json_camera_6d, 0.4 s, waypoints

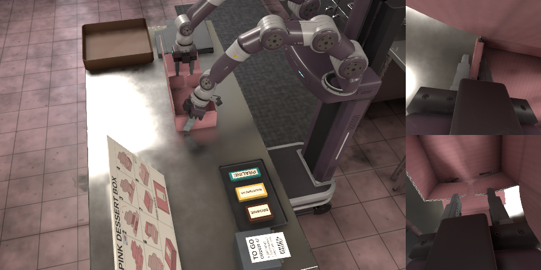R -79 -270 1550, -5 65 76, -98 13 -17, 50. L -66 -38 1429, -40 71 58, -21 -69 70, 18. Base. Camera 1086, 1 -65 -76
{"right": {"position": [-0.079, -0.270, 1.550], "rotation": [0.207, 0.747, -0.631, -0.977, 0.128, -0.170], "gripper": 0.050}, "left": {"position": [-0.066, -0.038, 1.429], "rotation": [-0.893, -0.159, -0.422, -0.206, -0.689, 0.695], "gripper": 0.018}, "base": [0.000, 0.000, 0.000]}

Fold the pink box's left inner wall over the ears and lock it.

{"right": {"position": [-0.078, -0.266, 1.557], "rotation": [0.220, 0.746, -0.629, -0.975, 0.140, -0.174], "gripper": 0.050}, "left": {"position": [-0.066, -0.029, 1.434], "rotation": [-0.893, -0.164, -0.420, -0.206, -0.681, 0.703], "gripper": 0.016}, "base": [0.000, -0.001, 0.000]}
